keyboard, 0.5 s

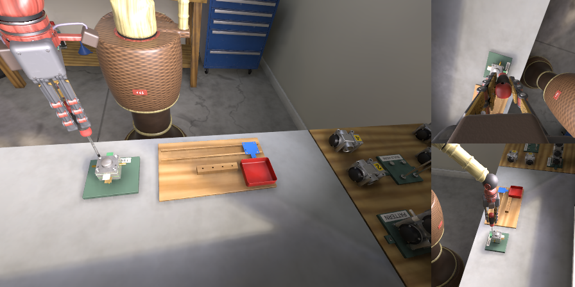R -270 346 329, -2 100 2, -49 -2 87, 31. Camera 601, 10 77 63, 99 -13 0

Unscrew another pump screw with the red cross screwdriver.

> a1 w3 e64 x9
